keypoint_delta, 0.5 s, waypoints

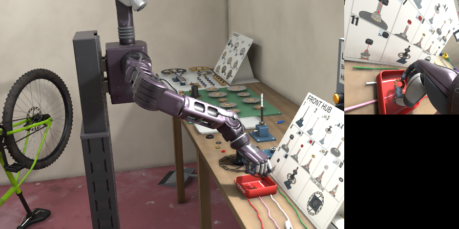R 234 633 1281, 0 100 0, 85 0 -53, 12, tips 15 21 91, 14 55 92, 5 37 56, -8 35 51, -18 33 46. Base. Camera 673, -2 30 95, 100 6 0

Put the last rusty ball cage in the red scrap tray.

R501530500504500498497500503t499501499i500498499m500500500r500500499l500500500 B500500500
